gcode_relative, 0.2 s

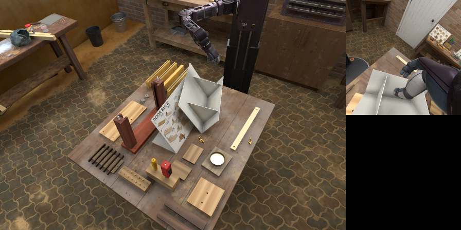R 459 -202 357, -19 -10 -98, 28 95 -16, 36, tips 12 15 105, 20 64 105, 5 64 105, -8 34 55, -18 33 50. Base. Camera 1635 -96 1232, -60 -22 -77, -24 97 -8

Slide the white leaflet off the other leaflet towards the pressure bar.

G91 G1 X14.2 Y-10.7 Z-1.5 A3.6 B-5.2 C4.7 S36.3
